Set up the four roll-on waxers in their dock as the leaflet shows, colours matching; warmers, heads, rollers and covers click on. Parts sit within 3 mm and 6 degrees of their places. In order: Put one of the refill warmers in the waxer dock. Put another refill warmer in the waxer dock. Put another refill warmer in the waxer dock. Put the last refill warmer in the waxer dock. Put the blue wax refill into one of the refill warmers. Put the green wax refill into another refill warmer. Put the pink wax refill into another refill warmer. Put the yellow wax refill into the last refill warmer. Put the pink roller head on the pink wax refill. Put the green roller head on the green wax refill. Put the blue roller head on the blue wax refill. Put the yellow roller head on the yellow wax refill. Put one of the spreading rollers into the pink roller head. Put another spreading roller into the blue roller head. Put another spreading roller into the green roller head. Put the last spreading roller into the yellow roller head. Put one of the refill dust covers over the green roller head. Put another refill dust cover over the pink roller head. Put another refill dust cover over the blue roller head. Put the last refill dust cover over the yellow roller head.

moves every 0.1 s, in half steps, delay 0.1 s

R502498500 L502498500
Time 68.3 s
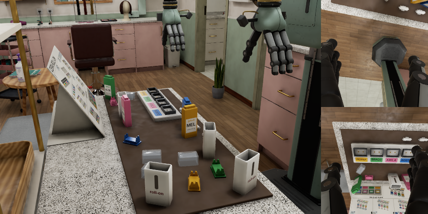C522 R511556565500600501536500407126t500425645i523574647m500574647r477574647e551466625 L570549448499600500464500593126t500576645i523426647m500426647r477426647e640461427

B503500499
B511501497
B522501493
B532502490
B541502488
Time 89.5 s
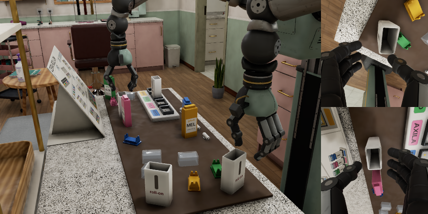C522 R462587520500600500597500524047t500467645i523532646m500532647r477532647e511490571 L551588400500600500434500575048t500534644i523468646m500468646r477468646e610490365

hold
R502508500502502500500
R502516499
R504526501500502500500
R501532502
R501532502
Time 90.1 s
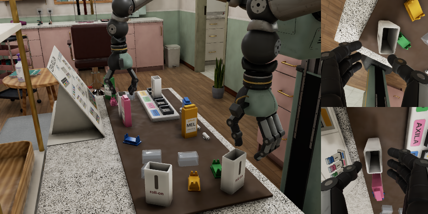C522 R462592520500600500597500522047t500467645i523532646m500532647r477532647e511492570 L551588400500600500434500575048t500534644i523468646m500468646r477468646e610490365

R502528500t500501500i500499500m500498500r500498500
R503520503t500505500i500495500m500495500r500495500
R501512502t500508500i500492500m500491500r500491500
Rt500511500i500489500m500489500r500489500
Rt500511500i500489500m500489500r500490500
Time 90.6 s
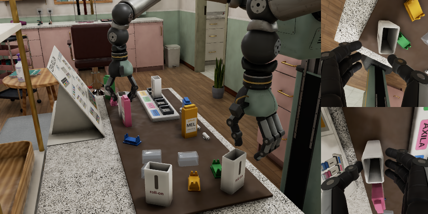C522 R462598519500600500597500522036t500472645i523527646m500526647r477526647e510496569 L551588400500600500434500575048t500534644i523468646m500468646r477468646e610490365

Rt500506499i500498500m500498499r500497499
Rt500516494i500495498m500493497r500493497
Rt500527488i500489496m500488495r500487495
Rt500528487i500487495m500486495r500485495
R503494503t500529487i500484495m500483495r500483495
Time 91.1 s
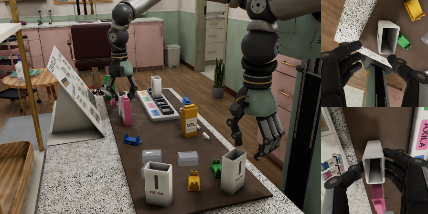C522 R462598520500600500597500522028t500477644i523523646m500523646r477523646e510496569 L551588400500600500434500575048t500534644i523468646m500468646r477468646e610490365

R509476513t500528487r500482494
R516454527
R527436550m500483494e518456554
R536430571e527452575
R540430580e533458582
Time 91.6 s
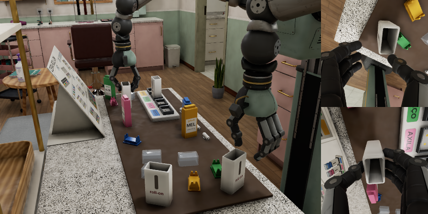C522 R467586529499600500598501522028t500477644i523523646m500522646r477522646e514488582 L551588400500600500434500575048t500534644i523468646m500468646r477468646e610490365

R541432584500498500500
R542434582
R542436582
R541440578
R538450573e548470555
